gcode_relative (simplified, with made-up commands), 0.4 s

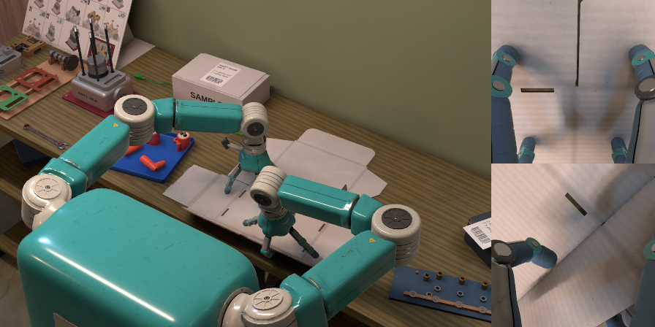R 407 -79 45, 23 0 -97, -97 0 -23, 50, tips 0 -29 111, 95 0 110, 0 35 113, -95 0 110. L 567 98 12, 0 0 -100, 69 72 0, 126, tips 0 73 123, 72 0 123, 0 -72 123, -73 0 123. Base. Camera -624 -695 1296, 63 43 -64, 56 -83 -1

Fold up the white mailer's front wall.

T1 G91 G1 X51.2 Y-0.5 Z13.4 A0.0 B0.0 C0.0 S30.8
T1 M100 (middle) 0.0 -3.1 -2.2
T2 G91 G1 X0.0 Y0.0 Z0.0 A0.0 B0.0 C0.0 S116.8
